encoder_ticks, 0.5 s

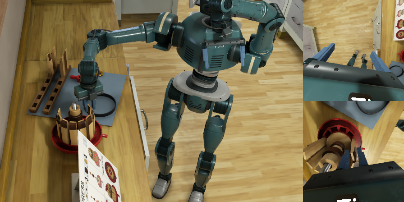R joints 82 57 -70 82 -96 102 152, 512 -379 1112, 0 0 -100, -78 62 0, 24. L joints 153 3 -129 53 -46 111 -139, 459 126 1473, 18 29 -94, 20 -95 -26, 110. Torso joints 502. Base. Camera 1561 210 2239, -71 -22 -67, -35 93 7
2982,2694,1250,2977,954,3211,3778,24,3790,2085,584,2651,1528,3314,470,110,502,0,0,2048

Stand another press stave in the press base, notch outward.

3034,2697,1269,2969,970,3278,3743,24,3791,2084,585,2651,1528,3315,470,110,502,0,0,2048
